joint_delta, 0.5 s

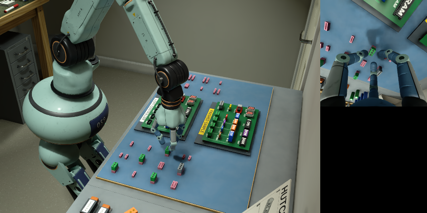R joints 21 22 112 5 39 -25, 403 -161 922, -1 1 -100, 100 1 -1, 30, tips 0 -23 146, 19 11 147, -20 12 147. Torso joints 269. Base. Camera 687 -1028 1684, -28 78 -56, 94 35 1

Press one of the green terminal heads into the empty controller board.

R499512503499483506501t500501500i500500500m501500499 B500500500
